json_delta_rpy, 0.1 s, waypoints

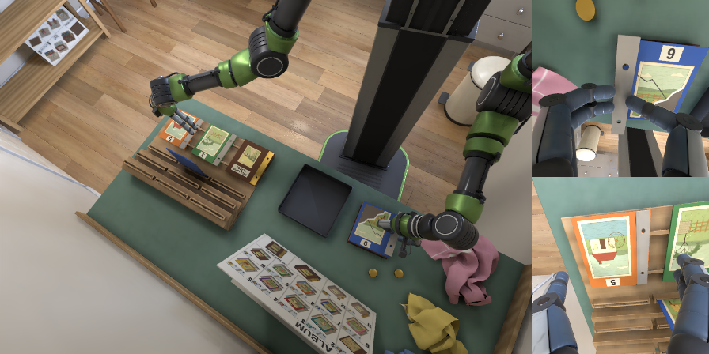R 290 -735 80, 0 1 -100, 16 99 1, 126, tips 0 -82 141, 12 81 142, -12 81 142. L 428 119 61, 0 0 -100, -7 -100 0, 12, tips 0 15 129, 12 -14 130, -12 -14 130. Base. Camera 677 -95 1011, -29 -23 -93, -36 92 -12

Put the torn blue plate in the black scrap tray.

{"right": {"position": {"x": 18.6, "y": 66.3, "z": -1.6}, "rotation": {"roll": -0.1, "pitch": 0.0, "yaw": 0.0}, "thumb": {"thumb_x": 0.0, "thumb_y": -1.1, "thumb_z": -0.5}, "index": {"index_x": 0.0, "index_y": -0.4, "index_z": 0.1}, "middle": {"middle_x": 0.0, "middle_y": 0.1, "middle_z": -0.1}}, "left": {"position": {"x": 10.3, "y": 26.5, "z": 27.1}, "rotation": {"roll": -0.2, "pitch": 0.0, "yaw": -0.1}, "grip": 0.00, "thumb": {"thumb_x": 0.0, "thumb_y": -4.7, "thumb_z": -2.4}, "index": {"index_x": 0.0, "index_y": 3.0, "index_z": -1.4}, "middle": {"middle_x": 0.0, "middle_y": 3.0, "middle_z": -1.4}}, "base": {"forward": 0.3, "left": 0.3, "turn_left": 0.0}}
